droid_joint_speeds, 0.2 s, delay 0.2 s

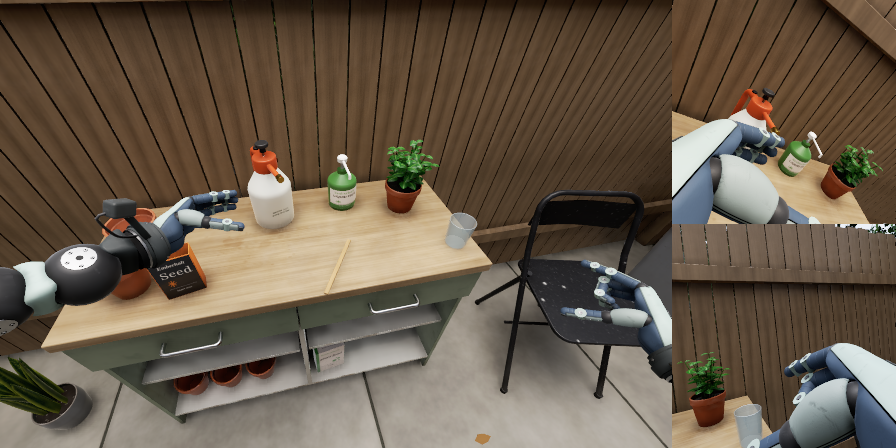R joints 35 135 73 134 -64 -7 -39, 309 -464 216, 82 45 -36, 57 -71 42, 56, tips 13 -8 104, 13 85 105, 5 37 63, -8 34 56. L joints 140 55 41 125 -2 13 21, 515 71 308, 16 -97 -19, -98 -18 10, 81, tips 13 10 103, 18 -89 104, 3 -89 105, -11 -90 102. Torso joints 657. Camera 133 -18 597, 72 -16 -67, -21 -98 0

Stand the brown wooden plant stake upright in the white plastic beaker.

[-0.24, -0.29, 0.85, -0.02, 0.65, 0.12, -0.23, 0.61, 0.000, 0.037, -0.036, 0.000, -0.036, -0.032, 0.000, 0.000, 0.000, 0.000, 0.000, 0.000, 0.01, 0.00, 0.00, 0.01, 0.00, 0.00, 0.00, 0.00, 0.000, 0.000, 0.000, 0.000, 0.000, 0.000, 0.000, 0.000, 0.000, 0.000, 0.000, 0.000, 0.000]
